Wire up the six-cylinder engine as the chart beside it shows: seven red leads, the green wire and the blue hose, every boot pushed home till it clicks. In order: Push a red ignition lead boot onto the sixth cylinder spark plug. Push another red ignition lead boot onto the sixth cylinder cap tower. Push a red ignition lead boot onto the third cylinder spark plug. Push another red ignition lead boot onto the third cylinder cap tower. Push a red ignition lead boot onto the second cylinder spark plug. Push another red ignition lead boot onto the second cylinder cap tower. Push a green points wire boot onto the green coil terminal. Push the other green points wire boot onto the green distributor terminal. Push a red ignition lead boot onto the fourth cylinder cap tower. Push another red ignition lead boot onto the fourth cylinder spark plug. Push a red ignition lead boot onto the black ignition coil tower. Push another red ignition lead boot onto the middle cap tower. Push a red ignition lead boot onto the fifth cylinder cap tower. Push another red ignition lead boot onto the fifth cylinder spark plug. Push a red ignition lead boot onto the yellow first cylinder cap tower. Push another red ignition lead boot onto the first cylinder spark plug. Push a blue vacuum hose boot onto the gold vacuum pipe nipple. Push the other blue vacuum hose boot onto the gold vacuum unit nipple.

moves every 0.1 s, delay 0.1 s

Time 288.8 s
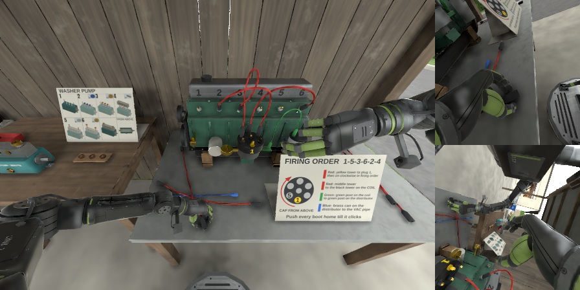C541 R549558320443551565425500434068t515505624i524588625m506588625r490540566l478539560e630562251 L484665313513598483412504453032t515477624i524430626m506430625r490459566l478461559e392588284 E500541

L499499499500500500500
hold
hold
hold
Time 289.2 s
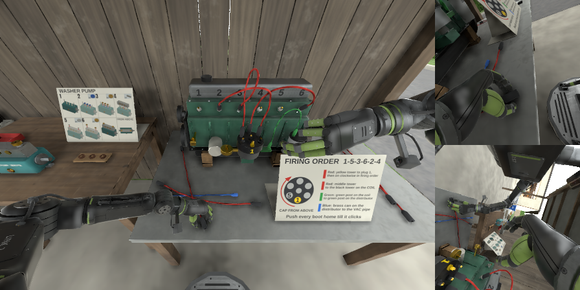C541 R549558320443551565425500434068t515505624i524588625m506588625r490540566l478539560e630562252 L483665313513598483411504454032t515477624i524430626m506430625r490459566l478461559e392587285 E500541

L500499499
Lm500499500
Lt500495500i500506500m500505500
Lm500505500
Lt500495500i500506500
Lt500495500i500506500m500505500
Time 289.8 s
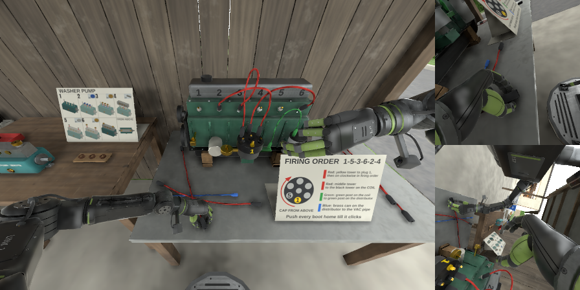C541 R549558320443551565425500434068t515505624i524588625m506588625r490540566l478539560e630562251 L484665313513598483411504454024t515473624i524434626m506434625r490459566l478461559e392588285 E500541

Li500506500m500505500
L499500499t500496500i500506500m500505500
Lt500498499i499503499m500501500
Lt500491497i499505498m500502498r500500499l501499499
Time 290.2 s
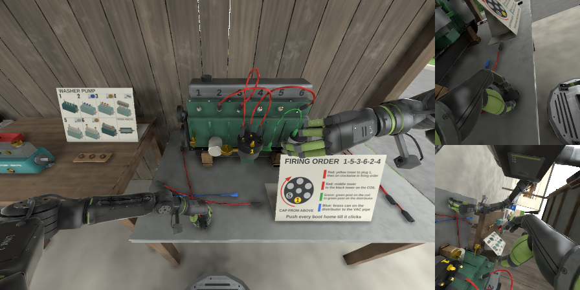C541 R549558320443551565425500434068t515505624i524588625m506588625r490540566l478539560e630562251 L484665313513598484411504454017t515471625i524439626m506438626r490459566l478461559e392588285 E500541

Lt501484495i498508497m500505497r500500497l501499498
Lt502480494i498510497m500508497l501500497
Li498510496r500500497l501500497
Lt502482494i498511496r500500497
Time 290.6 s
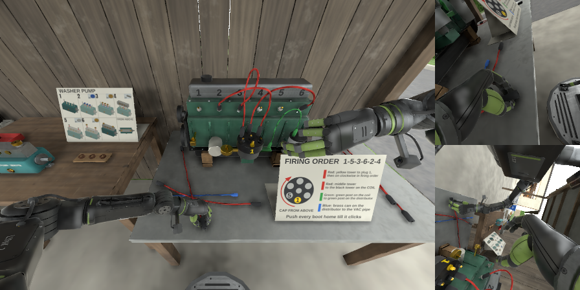C541 R549558320443551565425500434068t515505624i524588625m506588625r490540566l478539560e630562251 L484665313513598483411504454015t515469624i524440626m506438625r490459564l479461557e392588285 E500541

Lr500500497l500500498
Lr500500497l500500498
hold
Lr500499497l500499498
hold
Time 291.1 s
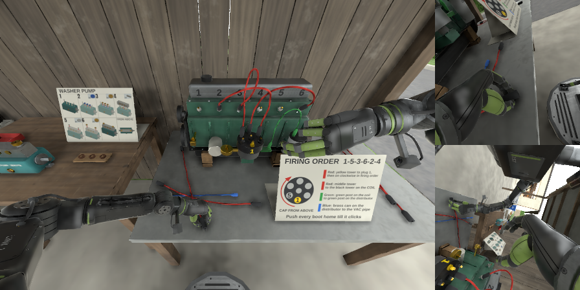C541 R549558320443551565425500434068t515505624i524588625m506588625r490540566l478539560e630562252 L484665313513598483411504454015t515468624i524440626m507438625r490460559l479461554e392588285 E500541

hold
R497501499501501495500t500513500i500487500m500488500 L499490497501497497500t502480493i498511496m499509496r499499498l500499499
R494505499502503490500 L498480495502493493500i498512496
R488513498502503486500t500512500i500488500m500488500 L496471491503491489500l500499499
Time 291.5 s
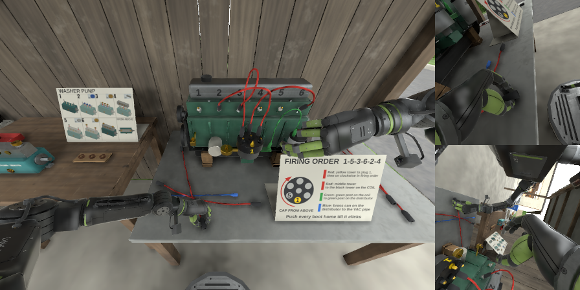C541 R548559320446553566424504435055t515512624i524581625m506582625r490540566l478539560e630562252 L483662312516597485413507451014t515468624i524440626m506438625r490458557l479459552e391587283 E500541

R483522498502503484500t500504500m500495500 L494467486504491486500r500499499l500499499
R479530500502503485500t500502500i500496500m500495500 L492464482504491484500
R476534501501502487500t500502500 L491464481504492483500
R473537502500500490500t499500500i499500500m500499500 L489462481505494482500
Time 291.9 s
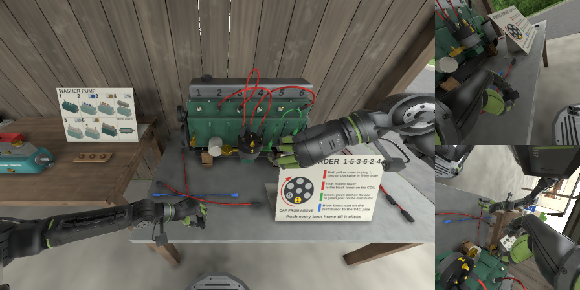C541 R542570320462561569424522439038t515519624i524572625m506573625r490540566l478539560e628564260 L482648307538592494424527441014t515468624i524440626m506438625r490457556l478458551e381586270 E500541

R470538502499499492500t500505499i499497499m500497499r500500499l501500499 L486460482505496482500
R468539503498499494500t500503500i500499500m500499500r500500501l501500500 L483457483505498482500
R467539504498498495500t501506499i500497500m500497499r500500499l500500499 L482456484505499481500
R467539504497497497500t500499500i500502500m500501500r500500501l500500501 L480454486504499481500
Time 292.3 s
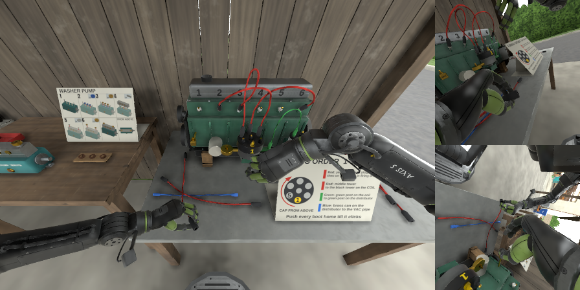C541 R529587322468566568428529437033t515523624i523570625m506570625r490540566l479539559e621570272 L476630300561579503437550440014t515468624i524440626m506438625r490457556l478458551e371575257 E500541

R466539504497497499500t500499500i500501500 L480453487503501481500
R466537504497496501500t500498501m500502501 L479452488503502481500
R466535504497495502500 L478453489503503481500
R467533505497495504500l500500499 L477453491502504482500
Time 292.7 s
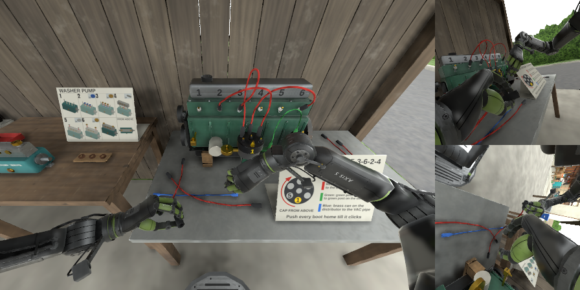C541 R514604325465570563432527432034t515522624i523571625m506571625r490540567l479539560e611580282 L468609295580559506454568444014t515468624i524440626m506439625r490457556l478458551e366561245 E500541

R468532506496494505500 L477454494502505483500
R468531506496494505500 L477454496502505482500
R468530506496494506500 L477453497501505482500
R469527506497493507500 L477453498501505482500
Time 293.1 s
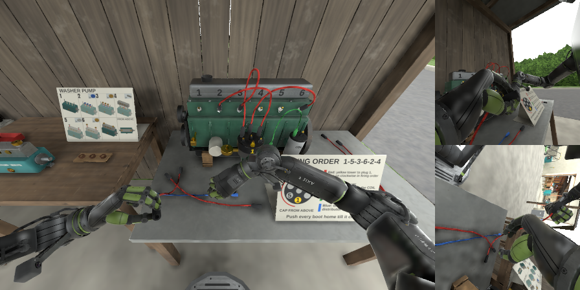C541 R499619327455571555437518425034t515522625i523571625m506572625r490540567l478539559e600590287 L458588292593536501470580448014t515468624i524440626m506439625r490457556l478458551e365555233 E500541

R469527506497493508500 L477453499501506482500
R469526507496493508500 L477453500500507482500
R470525508496492509500 L477454501499506483500
R470524507497493508500 L478455503499505485500t503479493
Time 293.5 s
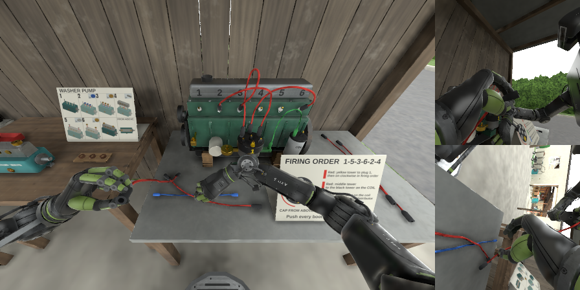C541 R485631330442568545444507417034t515522625i523571625m506572625r490540567l478539559e587599290 L448567291599511492487586450014t515468624i524440626m506439625r490457556l478458551e365553228 E500541

R471523507498495506500 L479457504499505487500
R473520507 L482463504
R476517506 L485470508500501497500
R486509503500500501500 L490483522
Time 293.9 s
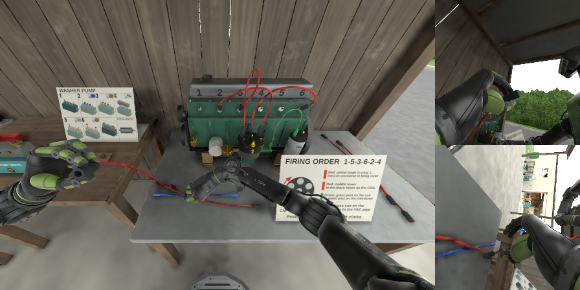C541 R472641334434565539449500414034t515522625i523571625m506572625r490540567l478539559e573605291 L439549293599496487496586450014t516469624i524440626m506439625r490457556l478458551e366552225 E500541

R497502501 L493494537
L495499543
L495499541
R501499499 L495499537
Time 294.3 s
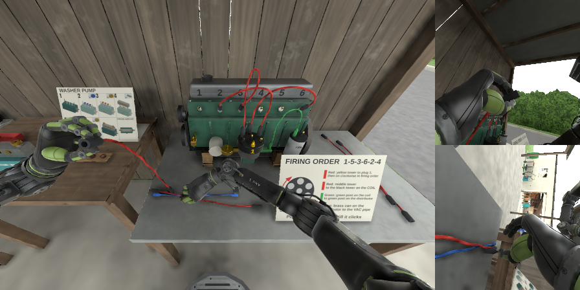C541 R470643334434564539449500414034t515522625i523571625m506572625r490540567l478539559e569606291 L435547309599496486497586450014t516469624i524440626m506439625r490457556l478458551e365554236 E500541

L495499532
L497499527
L498498521
L499499511
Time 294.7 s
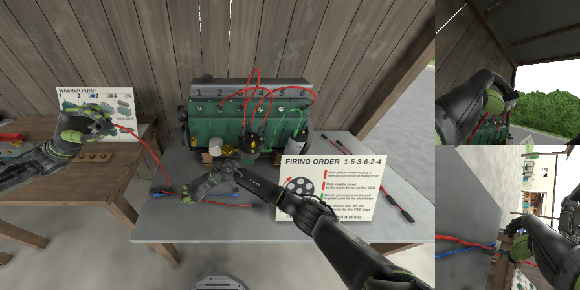C541 R470643334434564539449500414034t515522625i523571625m506572625r490540567l478539559e569606291 L433547323599496486497586450014t516469624i524440626m506439625r490457556l478458551e367558249 E500541

L501499502
hold
hold
L501499499
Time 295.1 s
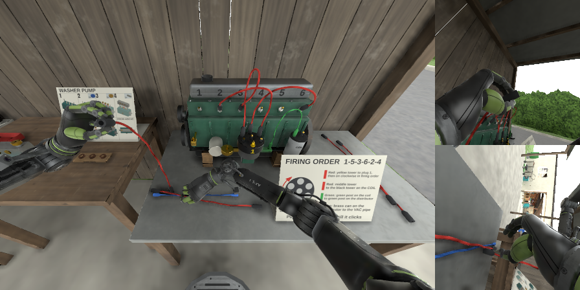C541 R470643334434564539449500414034t515522625i523571625m506572625r490540567l478539559e569606291 L432547325599495487497586450014t516469624i524440626m506439625r490457556l478458551e368558251 E500541

hold
L502499499
R501498500 L503499499
hold
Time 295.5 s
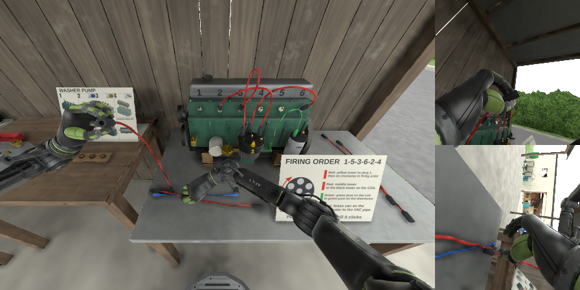C541 R470643334434564539449500414034t515522625i523571625m506572625r490540567l478539559e569606291 L433547325599496487497586450014t516469624i524440626m506439625r490457556l478458551e368558251 E500541

Lt501479493
R501499499
hold
hold
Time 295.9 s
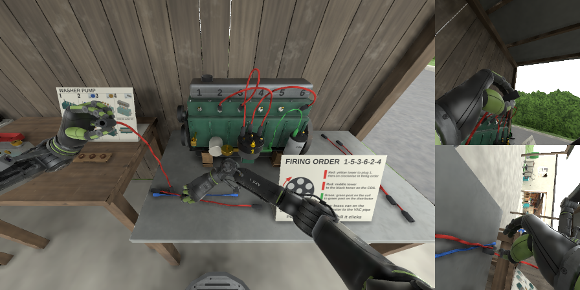C541 R470642334434564539449500414034t515522625i523571625m506572625r490540567l478539559e569606291 L433547325599495487497586450014t516469624i524440626m506439625r490457556l478458551e368558252 E500541

hold
hold
hold
hold
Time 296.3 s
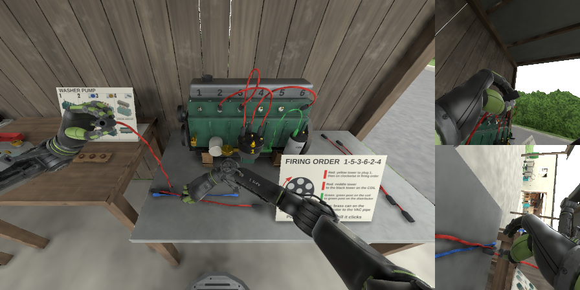C541 R470643334434564539449500414034t515522625i523571625m506572625r490540567l478539559e569606291 L433547325599495487497586450014t516469624i524440626m506439625r490457556l478458551e368558252 E500541

hold
hold
hold
hold
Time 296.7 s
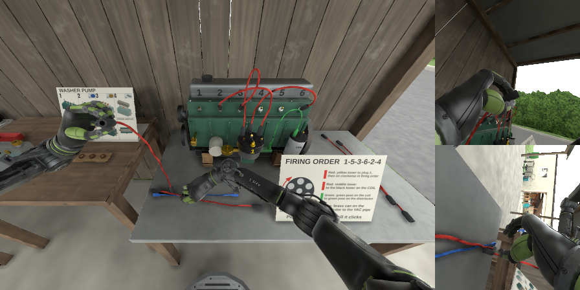C541 R470643334434564539449500414034t515522625i523571625m506572625r490540567l478539559e569606291 L433547325599495487497586450014t516469624i524440626m506439625r490457556l478458551e368558252 E500541

hold
hold
hold
hold
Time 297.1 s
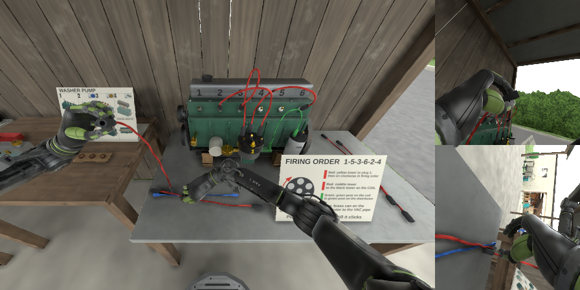C541 R470643334434564539449500414034t515522625i523571625m506572625r490540567l478539559e569606291 L433547325599496487497586450014t516469624i524440626m506439625r490457556l478458551e368558252 E500541

hold
hold
hold
hold
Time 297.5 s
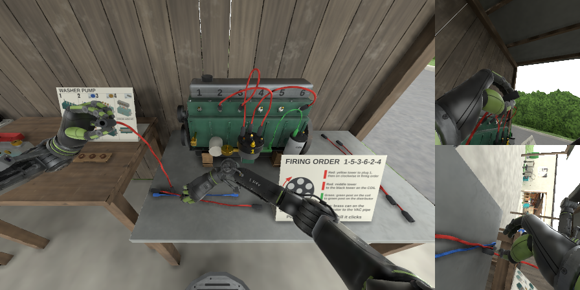C541 R470643334434564539449500414034t515522625i523571625m506572625r490540567l478539559e569606291 L433547325599496487497586450014t516469624i524440626m506439625r490457556l478458551e368558252 E500541

hold
hold
hold
hold
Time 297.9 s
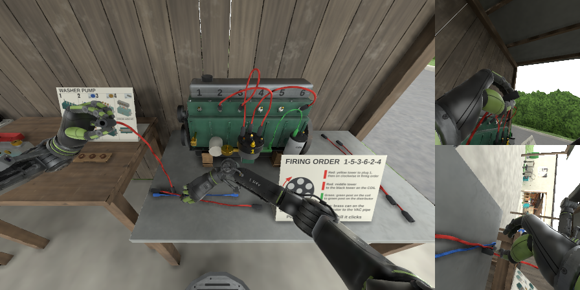C541 R470643334434564539449500414034t515522625i523571625m506572625r490540567l478539559e569606291 L433547325599495487497586450014t516469624i524440626m506439625r490457556l478458551e368558252 E500541

hold
hold
hold
hold
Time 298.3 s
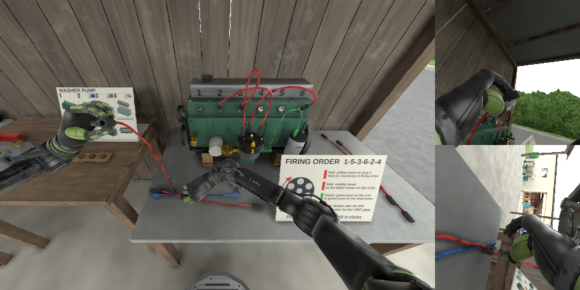C541 R470643334434564539449500414034t515522625i523571625m506572625r490540567l478539559e569606291 L433547325599495487497586450014t516469624i524440626m506439625r490457556l478458551e368558252 E500541

Lt500479492m500507497
hold
hold
hold
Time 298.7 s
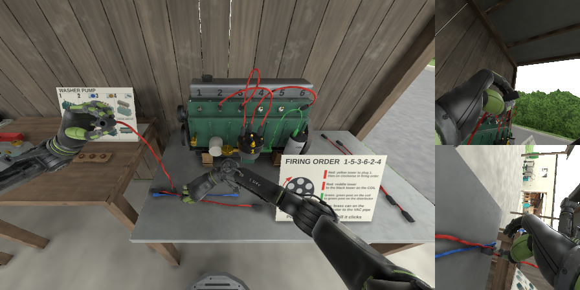C541 R470643334434564539449500414034t515522625i523571625m506572625r490540567l478539559e569606291 L433547325599496487497586450014t514468624i524440626m506438625r490457556l478458551e368558252 E500541

hold
hold
hold
Lt502480493m499509497
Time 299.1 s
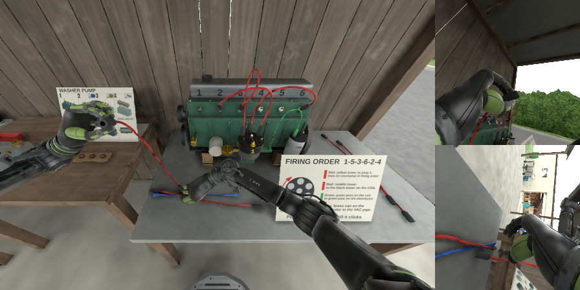C541 R470643334434564539449500414034t515522625i523571625m506572625r490540567l478539559e569606291 L433547325599495487497586450014t514468624i524440626m506438625r490457556l478458551e368558251 E500541

hold
hold
hold
R492500502501504499500
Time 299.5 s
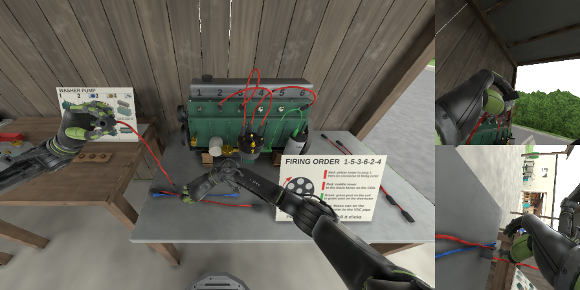C541 R470643334434564539449500414034t515522625i523571625m506572625r490540567l478539559e569606291 L433547325599495487497586450014t514468624i524440626m506438625r490457556l478458551e368558251 E500541

R482502505502509499500
R472504508503513498500
R468508509504516498500
R466510509505517498500
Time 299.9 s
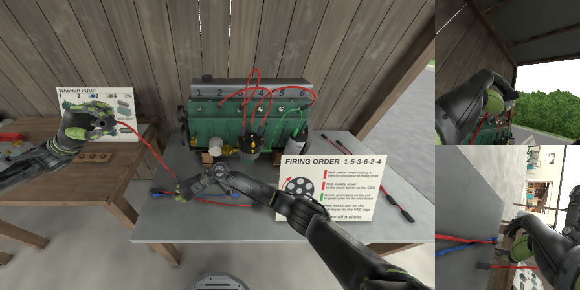C541 R461644338442564550437504422034t515522625i523571625m506572625r490540567l478539559e564606292 L433547325599495487497586450014t514468624i524440626m506438625r490457556l478458551e367558251 E500541

R469514508506517499500
R475518506507517500500
R482523504507516501500 Lt503480493m500509496
R490524504507513502500
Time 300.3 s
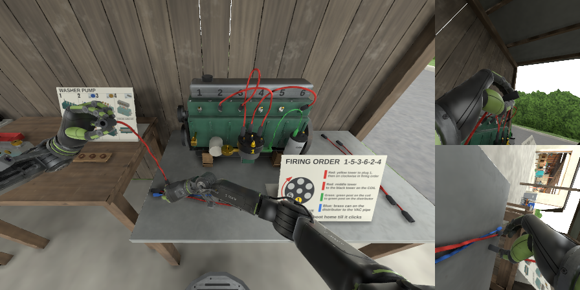C541 R449652342457560568420510441034t515522625i523571625m506572625r490540567l478539559e554608291 L433547325599495487497586450014t514468624i524440626m506438625r490457556l478458551e368558251 E500541

R496524506506510502500e486511487
R497518509504506502500e489498501
R496512511502502501500e488487512 L501499499
R495507511e487483514
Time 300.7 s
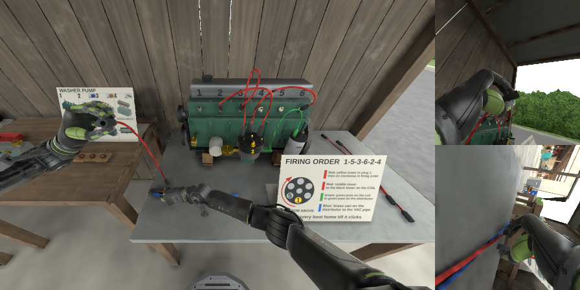C541 R447661346465554577413512452034t515522625i523571625m506572625r490540567l478539559e548611288 L433547325599496487497586450014t515468624i524440626m506439625r490457556l478458551e368558252 E500541

R497505510e488485511
R499503507e491490507
R500501504e494495504
Re496498501
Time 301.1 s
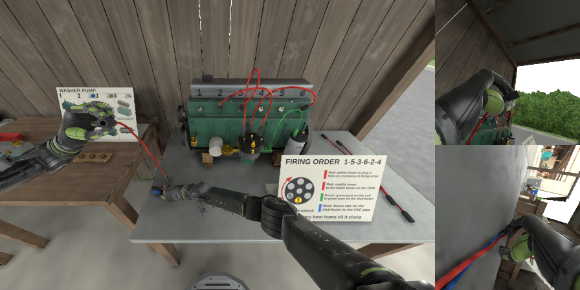C541 R445663350464554577413512451034t515522625i523570625m506572625r490540567l478539559e544606292 L433547325599495487497586450014t515468624i524440626m506439625r490457556l478458551e368558252 E500541

Ri501501501
Ri501502501
hold
Rt500502500i501500501m500498500
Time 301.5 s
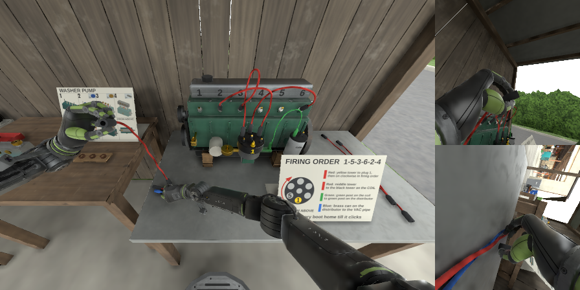C541 R445663351464554576413512451034t515522625i523570625m506572625r490540567l478539559e543605293 L433547325599496487497586450014t515468624i524440626m506439625r490457556l478458551e368559252 E500541

Rt500506500i500495500m500495500
Ri500494500m500495500
Rt500505500i500493500m500495500
Rt500505500i500493500m500495500
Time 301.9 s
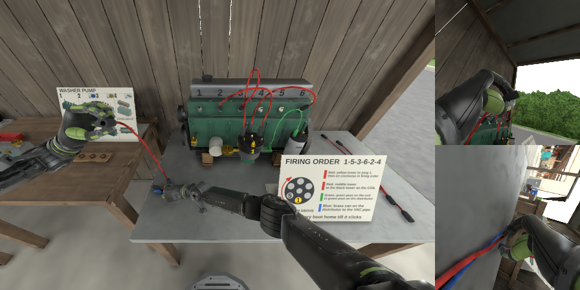C541 R445663351464554576413512451024t515527625i523567626m506567626r490540567l478539559e543605293 L433547325599495487497586450014t515468624i524440626m506439625r490457556l478458551e368559252 E500541

Rt500505500i500493500m500495500
Rt500505500i500492499m500494500
Rt500505500i500492499m500494500
Rt500505500i500492499m500494500
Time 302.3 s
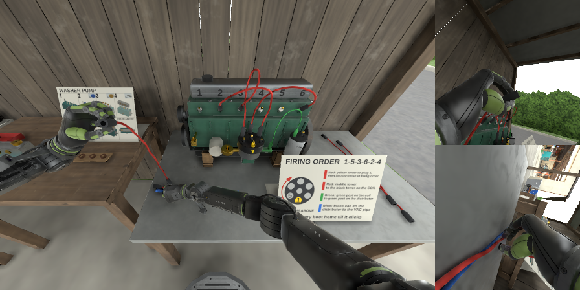C541 R445663351464554576413512451011t515533625i523559626m506560626r490540567l478539559e543605293 L433547325599495487497586450014t515468624i524440626m506439625r490457556l478458551e368559252 E500541

Rt500505500i500493500m500494500
Rt500505500i500494500m500494500
Rt499506500i500493499m500494500
Rt499506500i500494498m500494500
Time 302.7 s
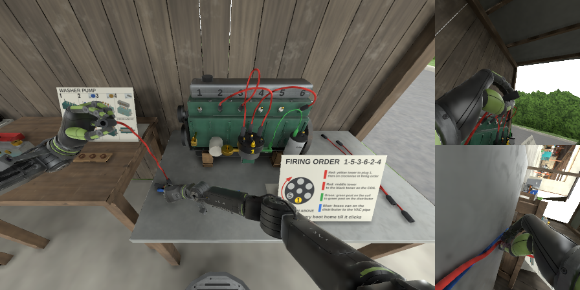C541 R445663351465554576413512451000t515539625i524552626m506553626r490540567l478539559e543605293 L433547325599495487497586450014t515468624i524440626m506439625r490457556l478458551e368559252 E500541

Rt500506499m500495499
Rt500506499i500498499m500498499
Rt501507498i499497499m500496498r500500498l500500499
Rr500500497l501501498
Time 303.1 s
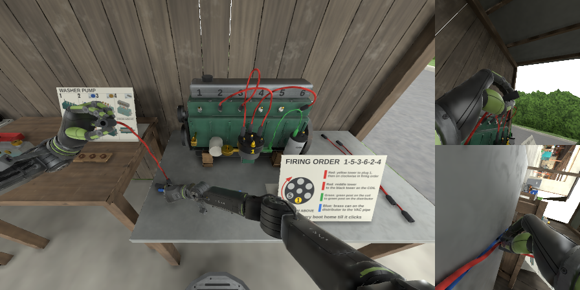C541 R445663351465554577413512451000t515541626i524550625m506550626r490540567l478539559e543605293 L433547325599495487497586450014t515468624i524440626m506439625r490457556l478458551e368559252 E500541

Rr500500497l501500497
Rr500500497l501501498
Rl500501498
Rt500506498m499497498
Rt500498499i500504501m500505499r500500501l500500501
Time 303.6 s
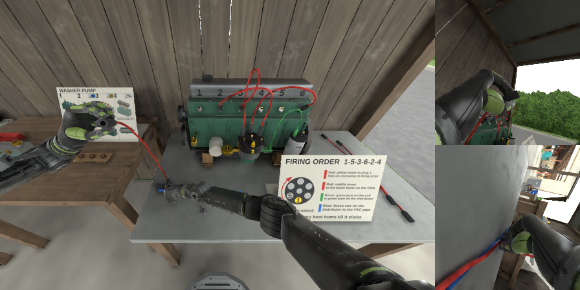C541 R445663351465554576413512451000t515541625i524549625m507550626r490540562l479540556e543605293 L433547325599495487497586450014t515468624i524440626m506439625r490457556l478458551e368559252 E500541

Rt500487500i501511501m501516501r500500502l500499503
Rt500482499i501522501m501517500l500498503
Rt500484500i501522500m499516500r500500502l500499502
Ri499522499r500500502l500500501
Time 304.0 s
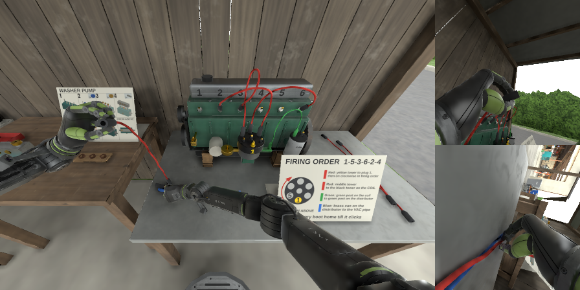C541 R445663351465554577413512451013t515531625i524555625m507563626r490540564l479539558e543605293 L433547325599496487497586450014t515468624i524440626m506439625r490457556l478458551e368559252 E500541

Ri499517499
Ri499513499
Ri500508500
Ri501505501
